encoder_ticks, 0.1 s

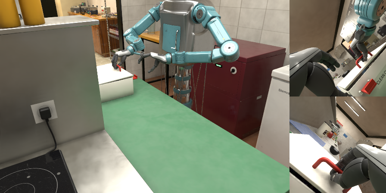R joints 57 17 -82 98 -12 -79 84, 556 -19 145, 50 1 -86, 86 0 50, 0, tips 15 43 123, 21 50 125, 5 47 124. L joints 12 59 -49 128 -52 -27 96, 432 146 172, 65 -37 -67, -58 33 -75, 72, tips 15 -3 124, 21 -90 126, 4 -90 126. Torso joints 370. Base. Camera 1095 1280 601, -45 -78 -44, -86 51 -3
2699,2245,1116,3166,1909,1151,3009,0,15,43,123,21,50,125,5,47,124,2181,2715,1496,3505,1460,1742,3135,72,15,-3,124,21,-90,126,4,-90,126,370,0,0,2048

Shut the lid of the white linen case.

2697,2246,1114,3166,1906,1151,3011,0,17,56,118,20,40,120,5,43,122,2181,2715,1495,3506,1460,1742,3134,72,15,-3,124,21,-90,126,4,-90,126,370,0,0,2048
